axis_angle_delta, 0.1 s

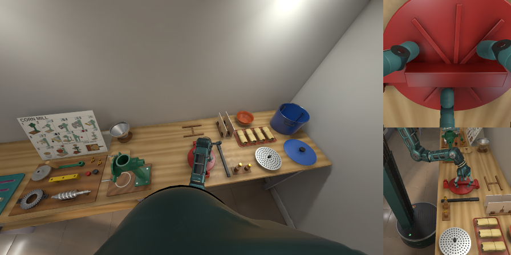R 463 -176 42, -1 2 -100, -84 54 2, 74, tips 0 -44 152, 40 23 152, -39 23 152. Base. Camera 103 -16 823, 60 -13 -78, -22 -98 0

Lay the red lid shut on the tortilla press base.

position: 0.0 -0.1 1.5; rotation: 0.01 0.00 -1.00 0.5; thumb: 0.0 0.0 0.0; index: -0.1 0.0 0.0; middle: -0.1 0.0 0.0
base: 0.0 0.0 0.0
